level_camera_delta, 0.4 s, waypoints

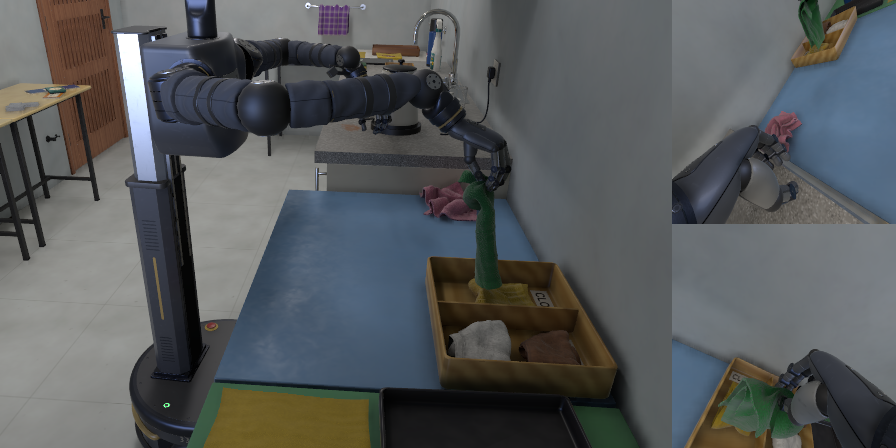R 307 386 1013, 17 98 -5, 95 -17 -27, 3, tips 9 41 122, 22 58 126, 4 61 127, -13 54 123, -28 53 109. L 114 457 1634, 0 100 0, -78 0 62, 30, tips 15 -25 124, 21 -69 125, 4 -70 125, -13 -70 122, -28 -71 109. Base. Camera 670, 1 43 90, 100 -2 0

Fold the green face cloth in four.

R505528497500502499497t509524489i498483493m500488494r501493497l500500500 L500500500500500500499t500500500i500500500m500500500r500500500l500500500 B500500500
